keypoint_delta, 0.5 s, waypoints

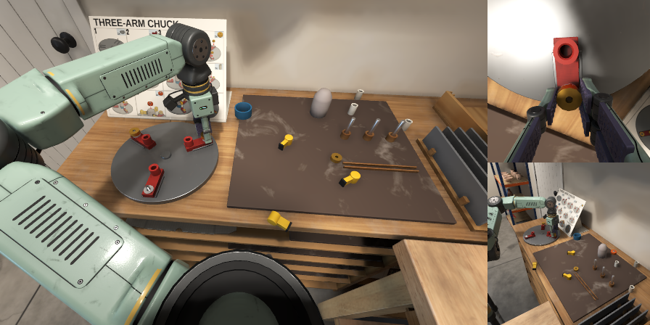R -112 428 458, 0 100 0, -38 0 93, 27. Camera 1338, 0 78 63, 100 0 0

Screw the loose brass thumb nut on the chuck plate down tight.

R499500501460500513540500486
